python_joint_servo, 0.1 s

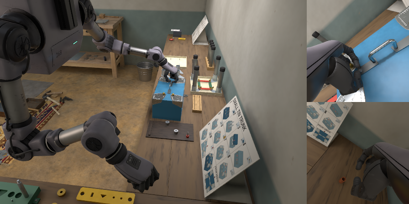R joints -12 4 129 -1 -77 7, 403 -292 1043, 5 0 -100, 100 -9 5, 7, tips 15 31 108, 22 62 109, 5 43 74, -11 40 66, -27 38 59. L joints -7 49 83 56 -42 -10, 435 578 951, 0 1 -100, -100 3 0, 0, tips 15 -41 108, 22 -61 109, 5 -44 67, -12 -41 60, -27 -39 55. Torso joints 637. Base. Camera 494 -697 1623, -12 83 -55, 99 14 0
right.servo_j([-0.210, 0.067, 2.244, -0.014, -1.343, 0.123])
right.gripper.move(0.007)
right.move_thumb(0.015, 0.031, 0.108)
right.move_index(0.022, 0.062, 0.109)
right.move_middle(0.005, 0.043, 0.074)
right.move_ring(-0.011, 0.040, 0.066)
right.move_little(-0.027, 0.038, 0.059)
left.servo_j([-0.124, 0.858, 1.454, 0.974, -0.728, -0.175])
left.gripper.move(0.000)
left.move_thumb(0.015, -0.041, 0.108)
left.move_index(0.022, -0.061, 0.109)
left.move_middle(0.005, -0.044, 0.067)
left.move_ring(-0.012, -0.041, 0.060)
left.move_little(-0.027, -0.039, 0.055)
torso.move(0.637)
base.move(0.000, 0.000, 0.000)

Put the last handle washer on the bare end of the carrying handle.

right.move_thumb(0.015, 0.030, 0.108)
right.move_index(0.023, 0.061, 0.109)
right.move_ring(-0.012, 0.040, 0.065)
right.move_little(-0.027, 0.037, 0.059)
left.servo_j([-0.123, 0.857, 1.453, 0.974, -0.727, -0.176])
left.move_thumb(0.017, -0.043, 0.107)
left.move_index(0.022, -0.059, 0.108)
left.move_ring(-0.012, -0.042, 0.060)
